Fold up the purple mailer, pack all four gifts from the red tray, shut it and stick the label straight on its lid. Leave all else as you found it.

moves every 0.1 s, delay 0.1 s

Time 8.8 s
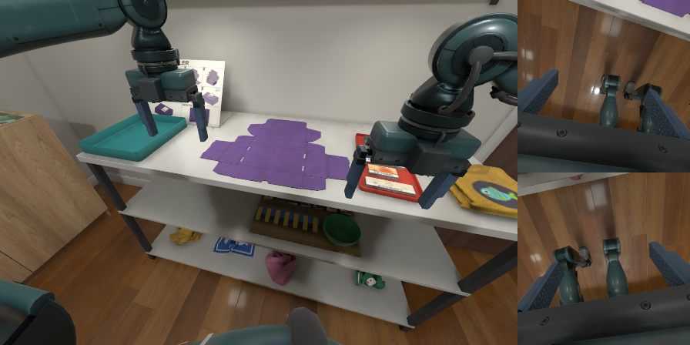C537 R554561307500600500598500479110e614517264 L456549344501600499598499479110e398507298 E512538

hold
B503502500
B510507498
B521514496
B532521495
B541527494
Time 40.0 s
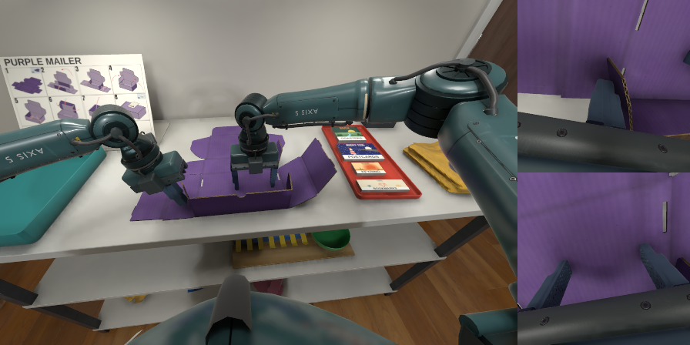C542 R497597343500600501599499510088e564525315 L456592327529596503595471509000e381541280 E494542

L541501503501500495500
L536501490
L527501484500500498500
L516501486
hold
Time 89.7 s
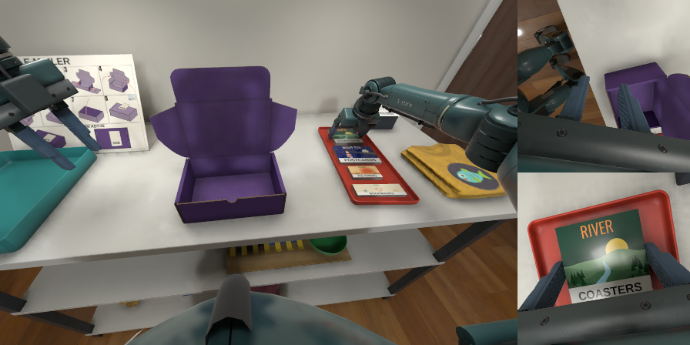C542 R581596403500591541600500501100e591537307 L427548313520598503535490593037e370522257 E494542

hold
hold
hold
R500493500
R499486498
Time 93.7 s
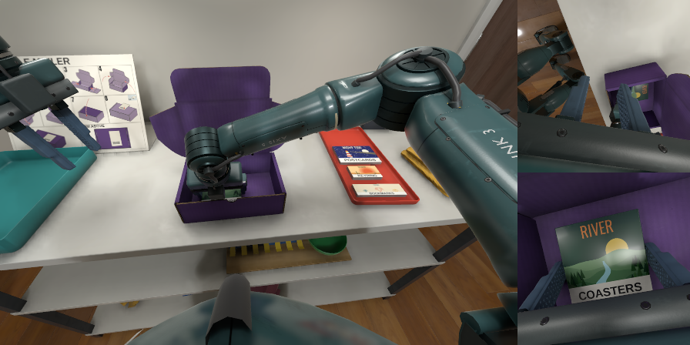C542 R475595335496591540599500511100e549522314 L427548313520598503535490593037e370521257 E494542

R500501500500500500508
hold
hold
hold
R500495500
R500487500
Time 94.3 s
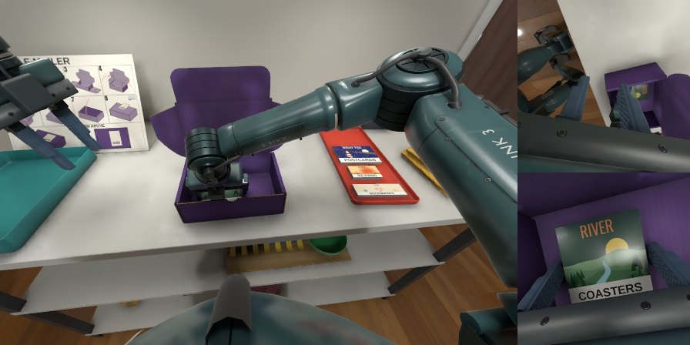C542 R475594335496591540599500511108e549522314 L427548313520598503534490593037e370522257 E494542

R500474499
R501461497
R505456496
R512460496
R525471499
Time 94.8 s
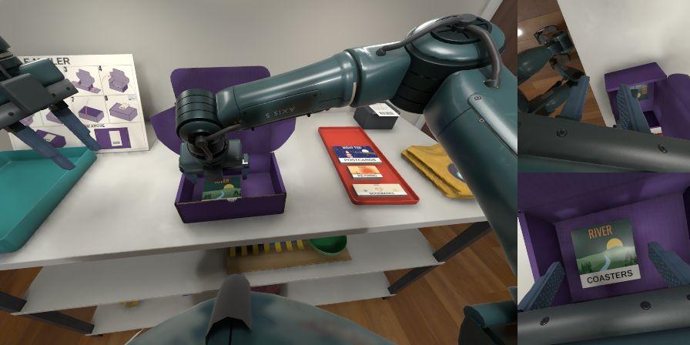C542 R478575334495591540599500511108e554513312 L427548313520598503535490593037e370522257 E494542

R540485502e540489494
R550496505
R554500505
R554501505
R553500505
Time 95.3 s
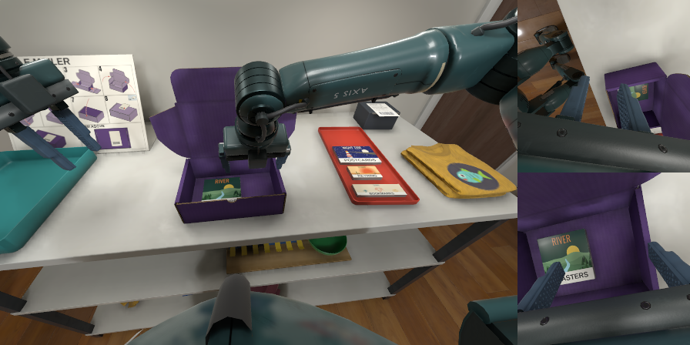C542 R504573336495591540599500511108e578511307 L427548313520598503535490593037e370522257 E494542

R554500506
R554500506e551506475
R552501507500502500500
R549501509499506501500
R545503513497512502500
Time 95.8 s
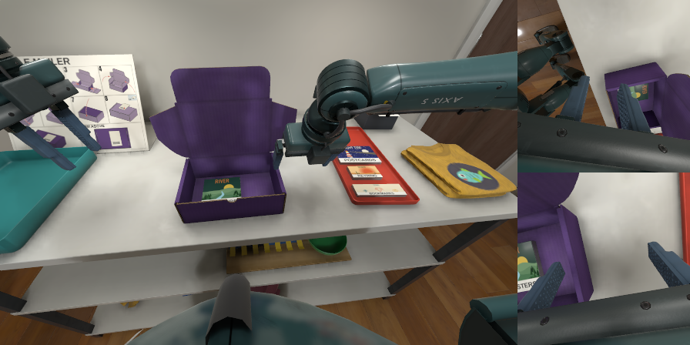C542 R529573338495591540600501508108e603516295 L427548313520598503535490593037e370522257 E494542

R540504518496519503500
R535505521495525504500
R532506523494528505500
R530507525493530505500e500502501
R530507525493530505500e497501503
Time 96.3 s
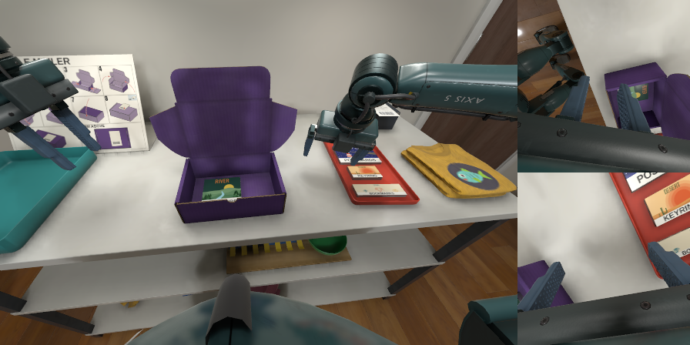C542 R548576349504595531593508465108e608520291 L426548313520598503534490593037e370522257 E494542

R529506525493531506496
R529506524494531506500
R529506524494531505500
R529506525494530505500
R528507524494530506500
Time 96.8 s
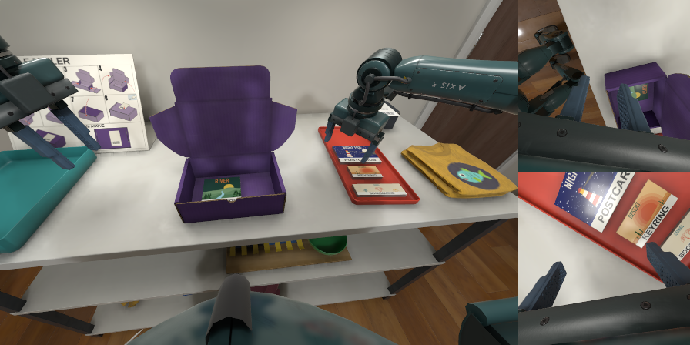C542 R563579362507598516559509420104e606522294 L427548313520598503535490593037e370521257 E494542

R528506524494530506500
R528506524494530506497
R528506525494530505500
R524506522495526504500
R517504515496518503500
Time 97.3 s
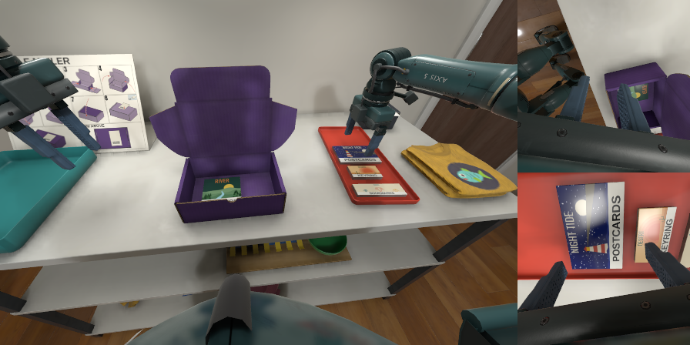C542 R578583374501600501506501400101e599526301 L427548313520598503535490593037e370521257 E494542

R510502509498511502500
hold
R501500501500501500500
hold
hold
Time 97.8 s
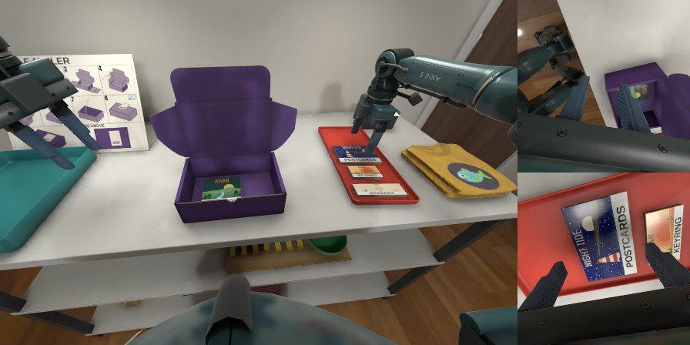C542 R580583376500600500499500400101e597527303 L427548313520598503535490593037e370521257 E494542

R500504500
R501510499
R501518499e502503499
R501522499
R500522499
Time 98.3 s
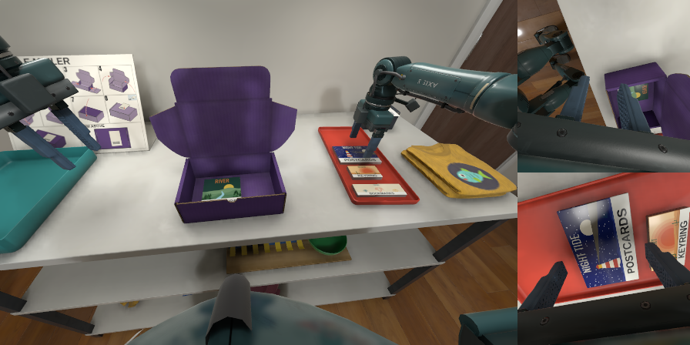C542 R580590375500600500500500400101e597529303 L427548313520598503535490593037e370522257 E494542

R501520499
R501515500
R500509501
R499504500
hold
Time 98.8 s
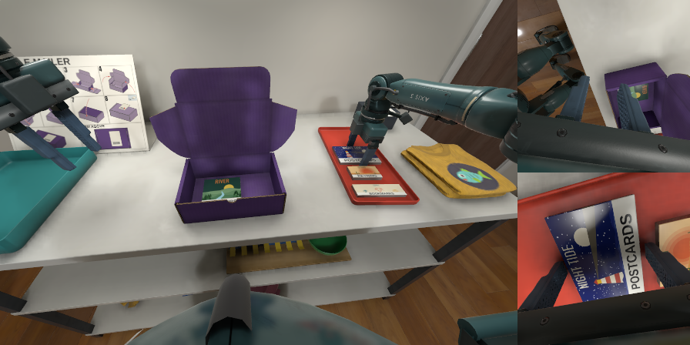C542 R580597375500600500500500400101e597532303 L427549313520598503535490593037e370522257 E494542

hold
R501500500500500500497
hold
R500500500500500500497
hold
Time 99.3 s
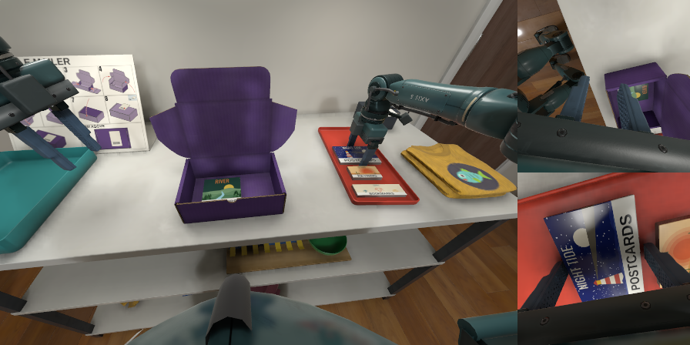C542 R581597375500600500500500400095e598532303 L427549313520598503535490593037e370522257 E494542

R500500500500500500497
hold
R500500500500500500497
hold
R500500500500500500497
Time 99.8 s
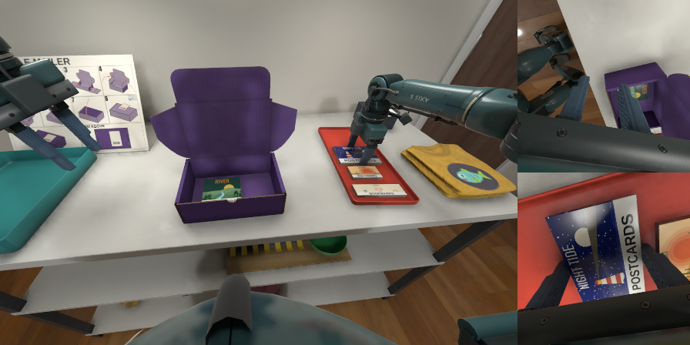C542 R581597375500600500500500400089e598532303 L427549313520598503535490593037e370522257 E494542

hold
R500500500500500500497
hold
R500500500500500500497
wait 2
R500493500
R499486500500499500500
R495478496500496500500
R489474490500490500500
R479476481500481500500
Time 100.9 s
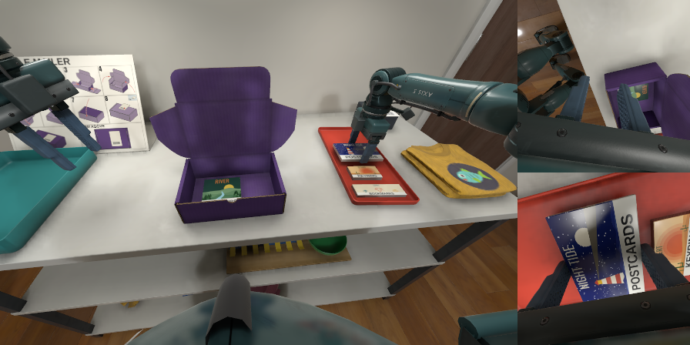C542 R579590374500600500504500400088e599528301 L427549313520598503535490593037e370522257 E494542

R469482473500473500500
R465487469500469500500
R464487468500467500500
R464487468500468500500
R463487467499467500500e501490496
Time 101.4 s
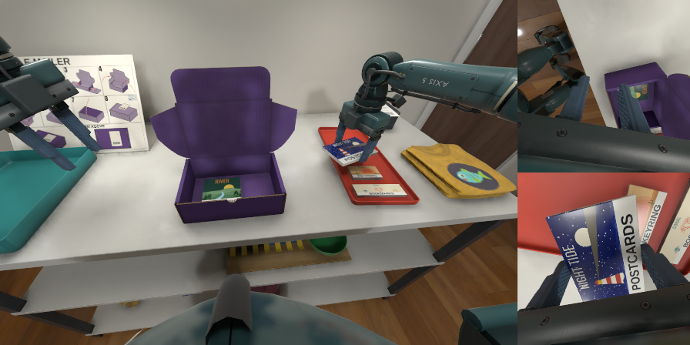C542 R563582360500600501552500414088e604524297 L427549313520598503535490593037e370522257 E494542

R463487467499467500500
R463487468500467500500
R462488469500469500500
R461489470499470500500
R458491475499474500500
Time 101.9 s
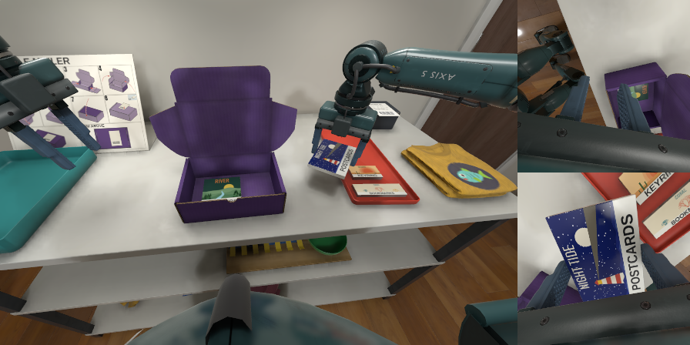C542 R543575344500600501590500457088e601520297 L427548313520598503535490593037e370521257 E494542

R455493481500479500500e476491514
R450496487500484500500e467490518
R446498491500488500500e461492520
R444500494499491501500e456495520
R445500495499491501500
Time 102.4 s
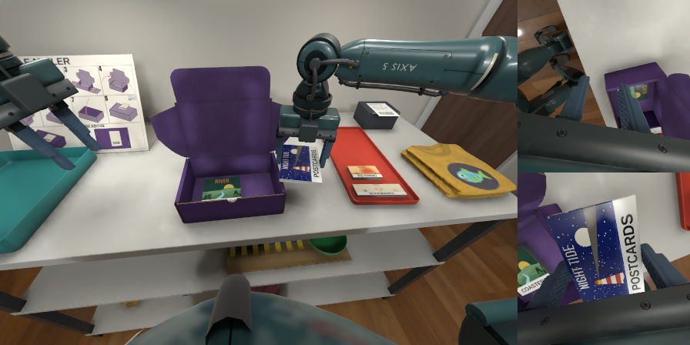C542 R518573336501600500599499488088e584516307 L427548313520598503535490593037e370522257 E494542

R446500496500491500500
R444500495500491500500
R445500495500492501500
R446501495500492501500
R454507497501493500500
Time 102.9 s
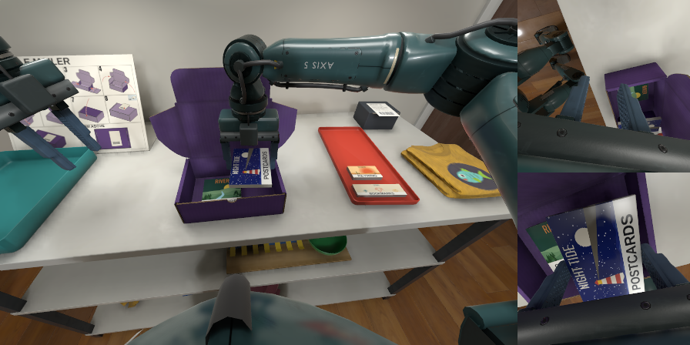C542 R489572334500600499600500503088e558516313 L427548313520598503535490593037e370522257 E494542

R463516499501494500500
R478527502e478512502
R489536504500498501500e488515503
R496536504
R499531503
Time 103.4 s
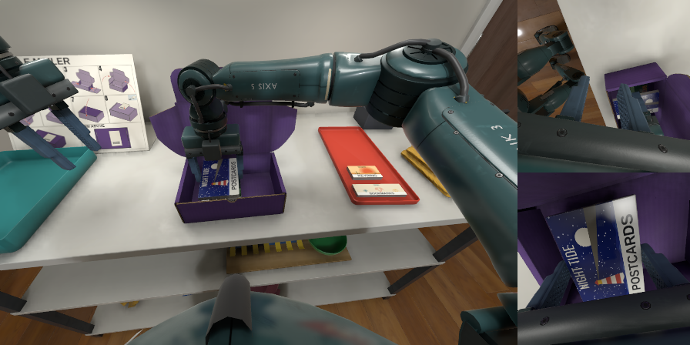C542 R475585335500600500599500511088e547523314 L427548313520598503535490593037e370521257 E494542

R500522502
R500513501
R500505500
hold
hold
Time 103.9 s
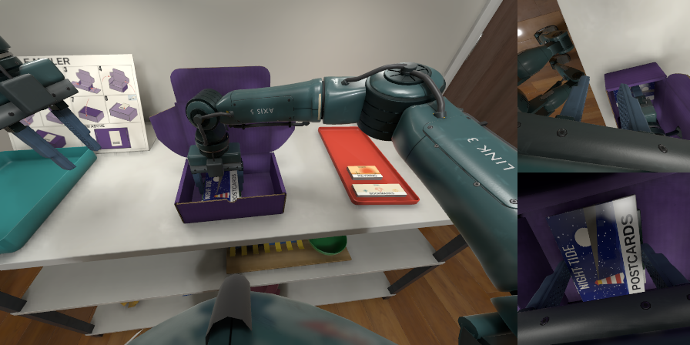C542 R475593335500600500599500511088e547527315 L427548313520598503535490593037e370522257 E494542

R500500500500500500510
hold
hold
hold
R500499500
R500491500
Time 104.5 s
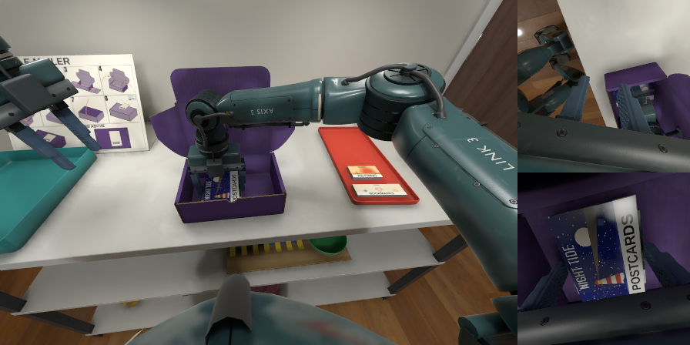C542 R475593335500600500599500511098e547526315 L427548313520598503535490593037e370522257 E494542

R500480499
R501466497
R504457496
R515461497
R529473499
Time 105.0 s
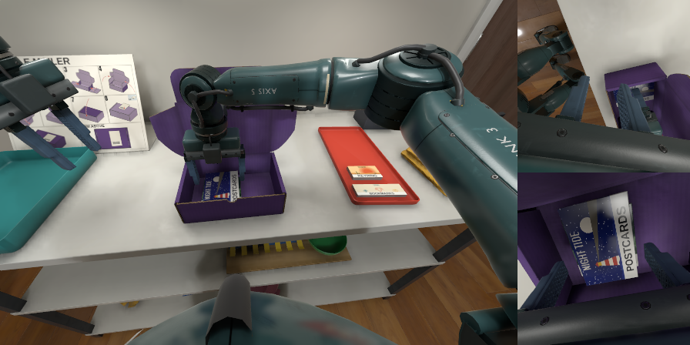C542 R476578334500600500599500511098e550518314 L427548313520598503535490593037e370522257 E494542

R543486502
R552495504
R556500506e551498493
R557501506
R557500505
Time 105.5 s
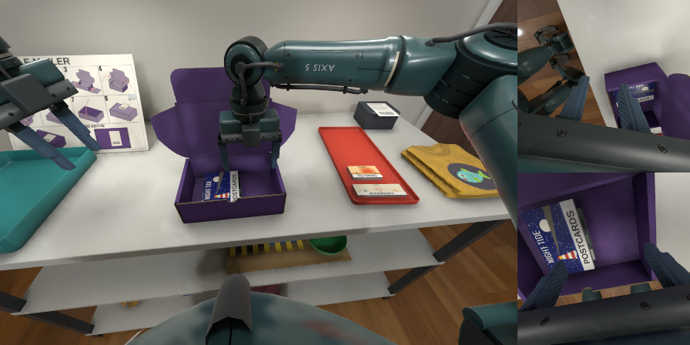C542 R501573335499600500599501511098e575517310 L427548313520598503535490593037e370522257 E494542

R555500505
R555500506500502499500
R553501506500504499496
R549502507500510500500e534505481
R544504508500516500491e528503482
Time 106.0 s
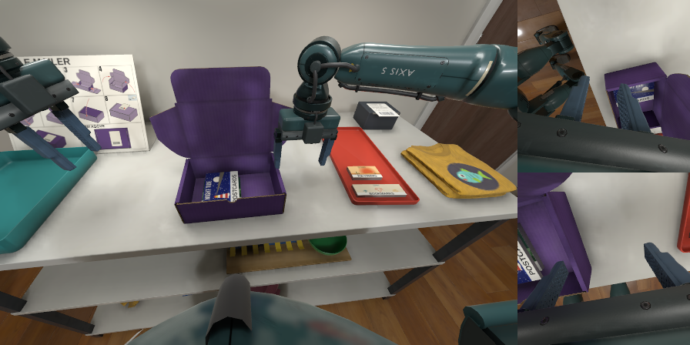C542 R529574338500600500600500507095e597520301 L427549313520598503535490593037e370522257 E494542

R538505509500523500500e521502485
R533506510499529500495
R530507511499532500500
R530507511500533499495
R530507510500533499500
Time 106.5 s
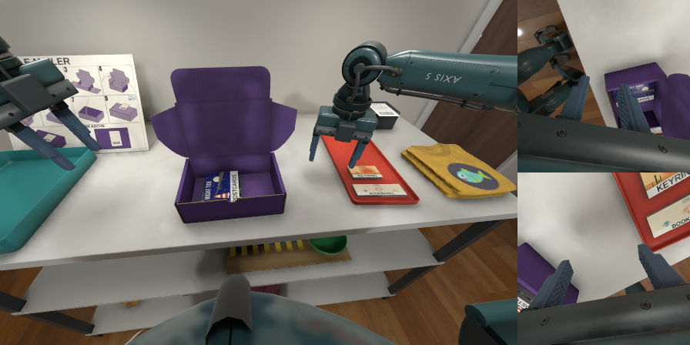C542 R549577343500600500589500455079e606522294 L427548313520598503535490593037e370522257 E494542

R530507510500533500495
R530507510500533500500
R530507510500533500495
R530507510500532500500e508502492
R530507511500533500495e507500492
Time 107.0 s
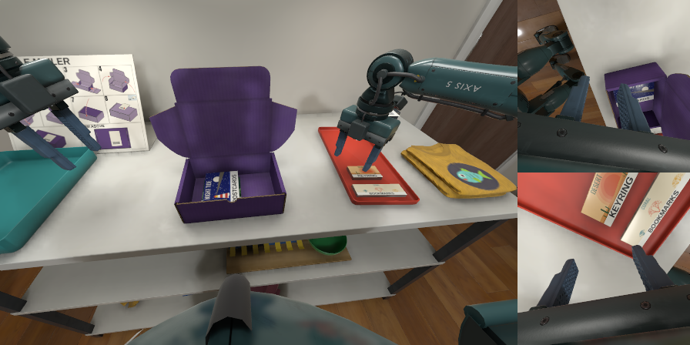C542 R565581348500600500549500413069e611525289 L427548313520598503535490593037e370522257 E494542

R530506511500533500500
R528506510500531500500
R523505508500525500500
R515504505500516500500
R507502502500508500500
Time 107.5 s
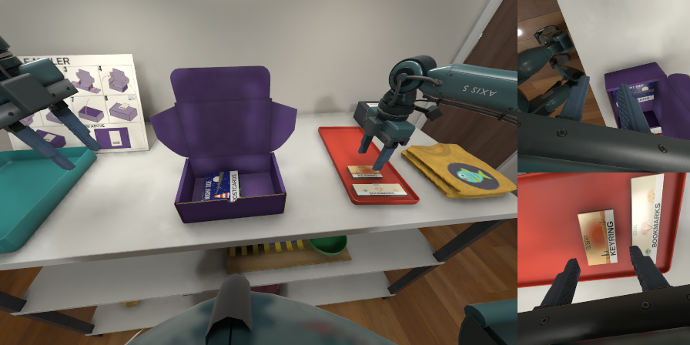C542 R578583352500600500502500400064e614526287 L427548313520598503535490593037e370521257 E494542

R502500501501503500497
R500500500
hold
R500500500
hold
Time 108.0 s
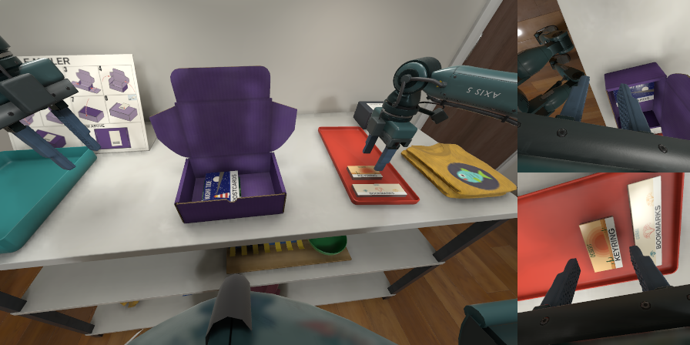C542 R578583352500600500499500400061e614526286 L427548313520598503535490593037e370521257 E494542

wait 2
R500504500
R499510500
R499518500
R500522501500499500500
R500522501
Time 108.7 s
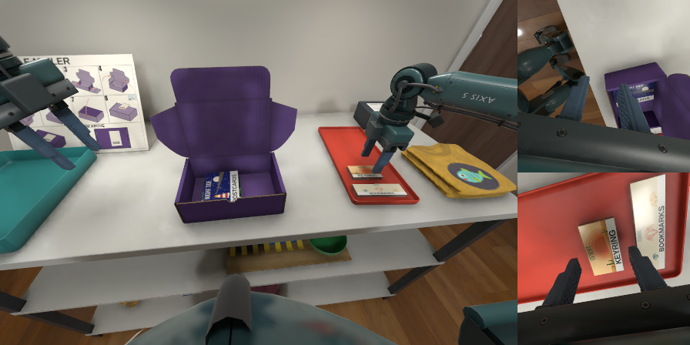C542 R578588353500600500500500400061e614528287 L427548313520598503535490593037e370521257 E494542

R500520500
R500515500
R500509500
hold
hold
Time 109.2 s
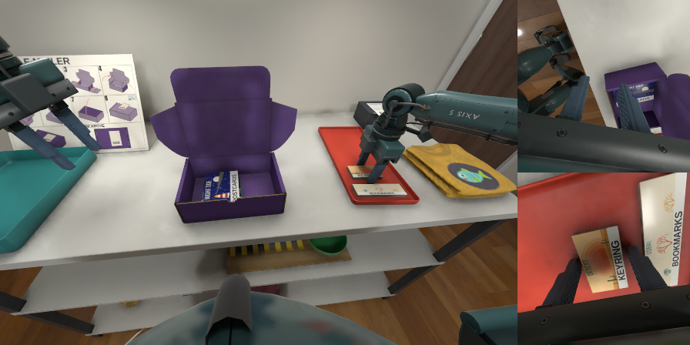C542 R578596353500600500500500400061e614531287 L427548313520598503535490593037e370521257 E494542

R500500500500500500497
hold
R500500500500500500497
hold
R500500500500500500497
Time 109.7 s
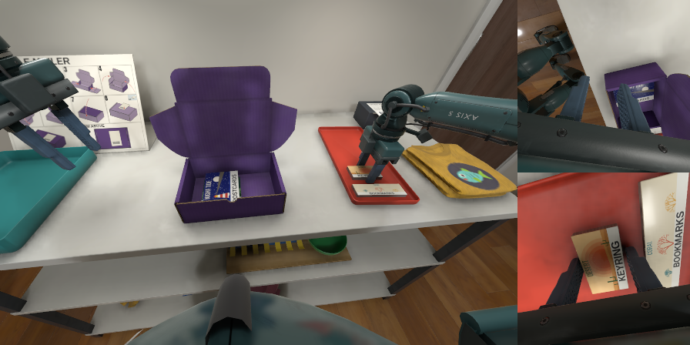C542 R578596353500600500500500400055e614531287 L427548313520598503535490593037e370521257 E494542

hold
R500500500500500500497
hold
R500500500500500500497
hold
R500500500499500500497
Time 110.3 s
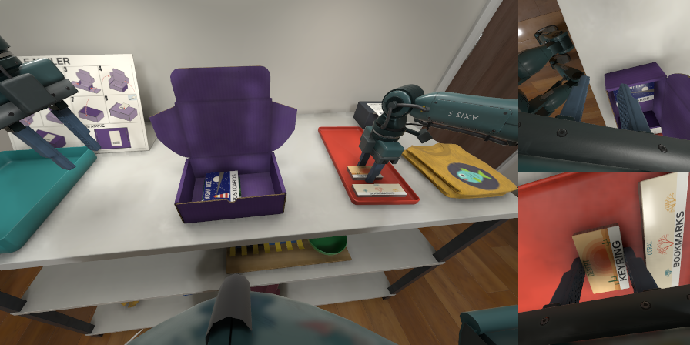C542 R578596353500600500500500400049e614531287 L427548313520598503535490593037e370521257 E494542

hold
R500500500500500500500
R500500500
hold
R500499500
R500493500
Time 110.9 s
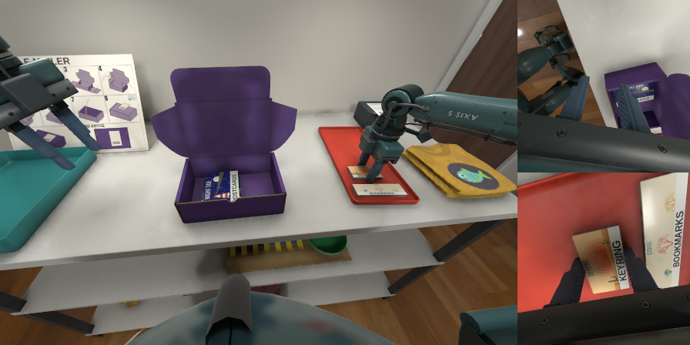C542 R578596353500600500500500400049e614531287 L427548313520598503535490593037e370521257 E494542

R499486500
R495479498500496500500
R490476496500491499500e498489500
R481478493500482499500e496488502
R472483489500474500500
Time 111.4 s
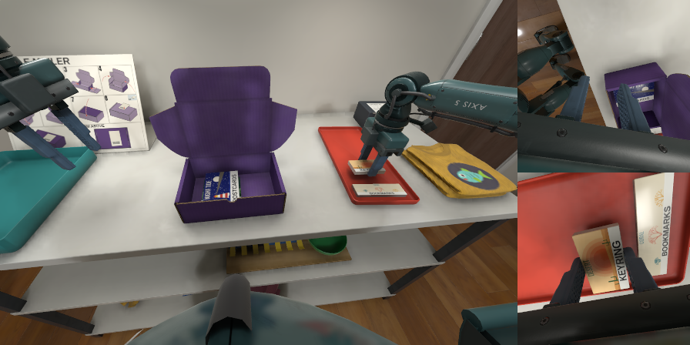C542 R574587351500600500514500401049e613527288 L427548313520598503535490593037e370522257 E494542

R467487487500469500500
R466487487500468500500
R465487487500468500500
R466487487500468500500
R466488487499468500500
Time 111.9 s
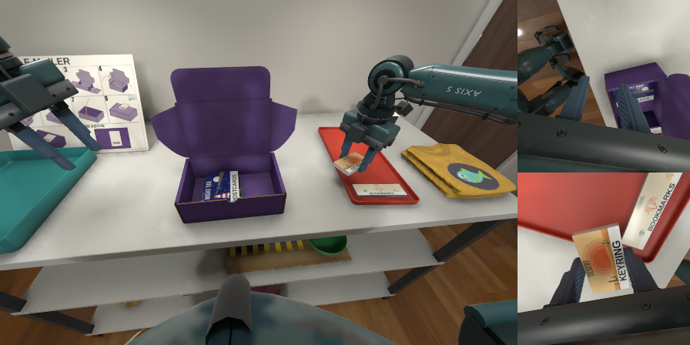C542 R558580345500600501561500421049e609524291 L427548313520598503535490593037e370522257 E494542

R466488487499469500500e485489511
R465488487500469500500
R464488488500470500500
R461491489500474500500
R458494491500479500500
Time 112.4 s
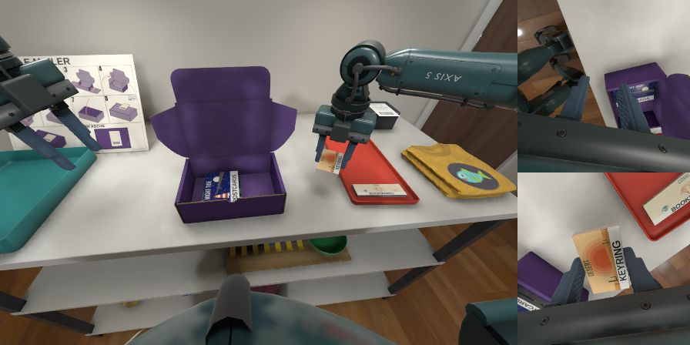C542 R540574339500600500594500465049e600519298 L427548313520598503535490593037e370522257 E494542

R452496492500484500500
R449498494500488500500
R447499495500490500500e458493519
R446500495500491501500e457493516
R446500495500492501500
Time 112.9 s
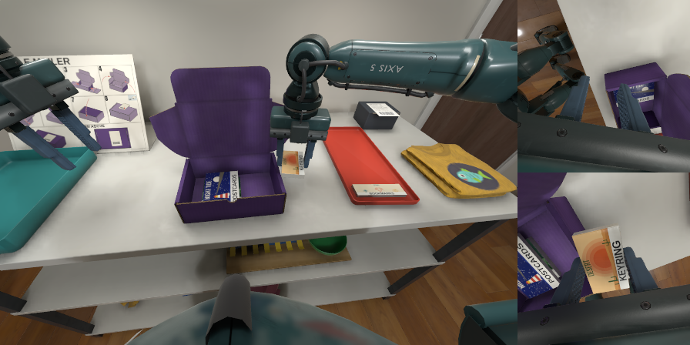C542 R514573336501600500600499491049e580516308 L427548313520598503535490593037e370522257 E494542

R446500495500492500500
R445500495500492500500
R446500495500491501500
R452504497500492501500
R458510498500493500500
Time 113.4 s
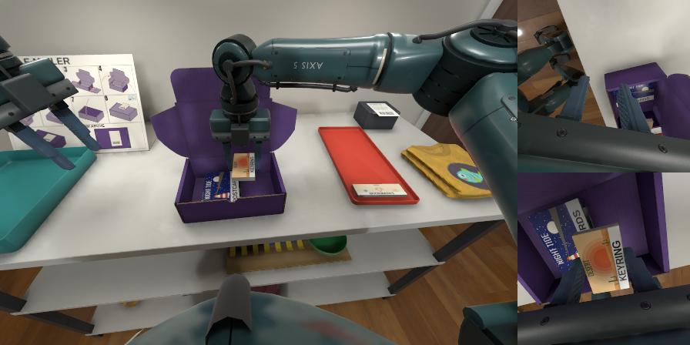C542 R486573334500600500600500506049e555517313 L427548313520598503535490593037e370521257 E494542

R471522501
R485532503501498501500
R495534505e495514503
R499530503
R500521501500500500500
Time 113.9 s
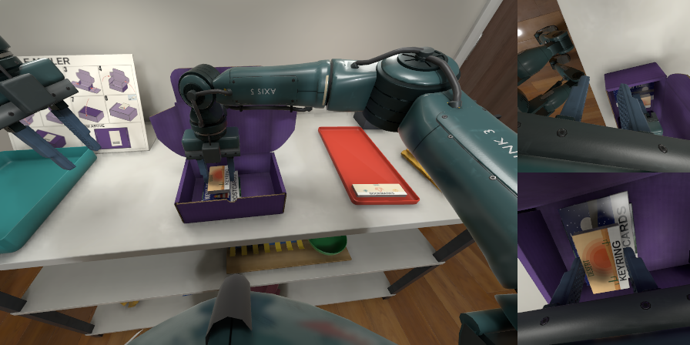C542 R475586335500600500599500511049e547524314 L426548313520598503535490593037e370521257 E494542

R500513500
R500505501
hold
hold
R500500500500500500509
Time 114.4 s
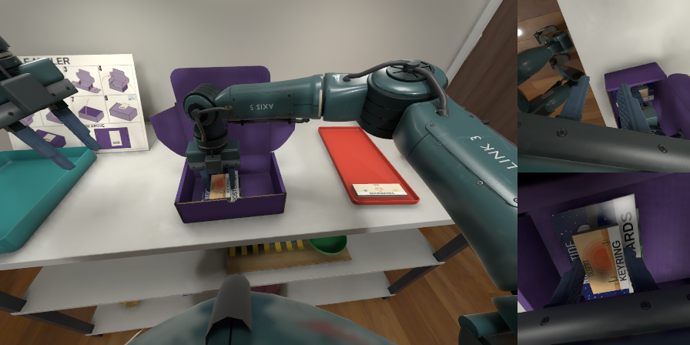C542 R475590335500600500599500511049e547526315 L427548313520598503535490593037e370521257 E494542

hold
hold
hold
R500495500
R500487500
R501474498
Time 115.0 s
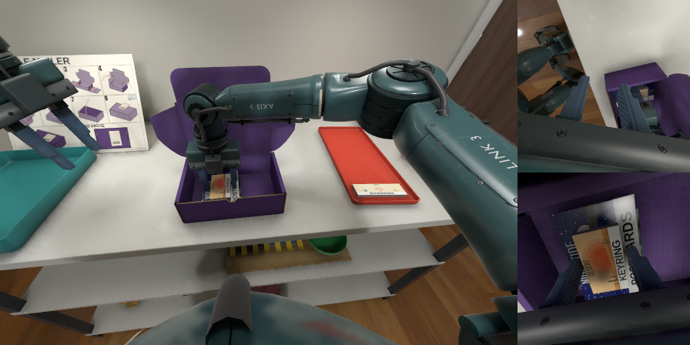C542 R475589335500600500599500511058e547524315 L427548313520598503535490593037e370521257 E494542

R503462496
R512461496
R527473498
R542486502
R550495504
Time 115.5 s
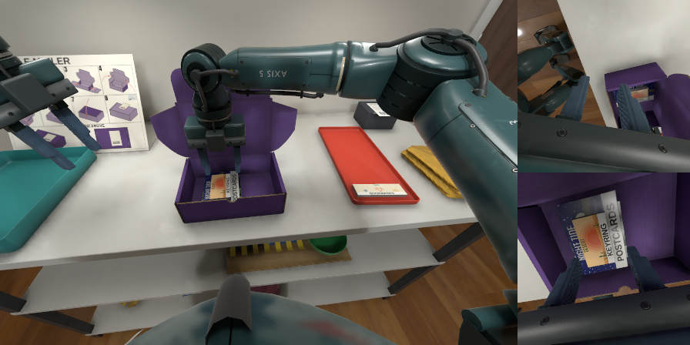C542 R483574334500600500599500511058e557517313 L427548313520598503535490593037e370521257 E494542

R554499505e550498494
R555500505e551499490
R556500506e550501487
R556501506
R554500505500501499500
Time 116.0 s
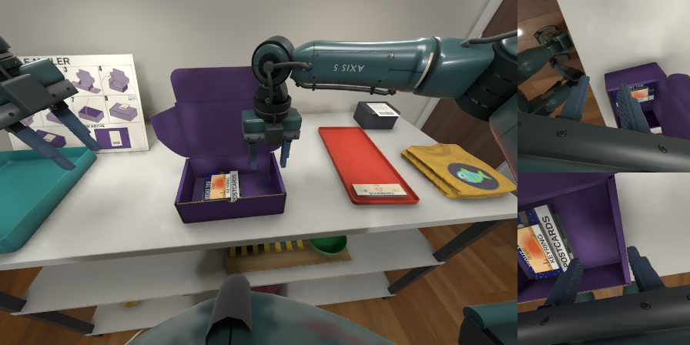C542 R514573336499600500599501511058e583518307 L426548313520598503535490593037e370522257 E494542

R554501505500503499500
R550502504500507500500
R546503502500514500500
R539504501500521500497e526501481
R534506500499527499500
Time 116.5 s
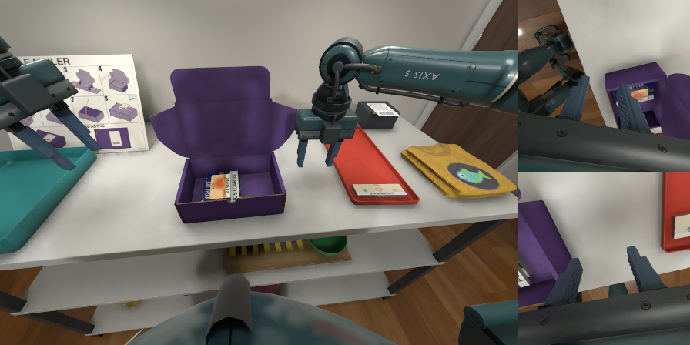C542 R537574337499600500600501497057e602521297 L426548313520598503535490593037e370522257 E494542

R532507499499531500500
R532507499500532500500
R532507499500533500500
R532506499500533500500
R532507498500533500497
